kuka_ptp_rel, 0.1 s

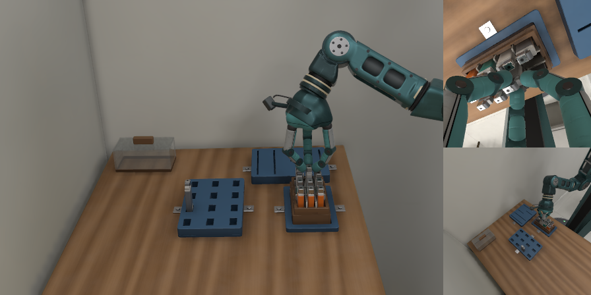R joints -24 -3 119 31 -90 136, 340 179 100, -1 1 -100, -25 -97 0, 13, tips 0 -16 152, 12 7 152, -13 8 152. Torso joints 732. Base. Camera -398 1017 686, 69 -57 -44, -66 -75 -6

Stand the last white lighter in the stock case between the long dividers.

GRIP(15.6)
SET_index({index_x 2.3, index_y 0.7, index_z 0.4})
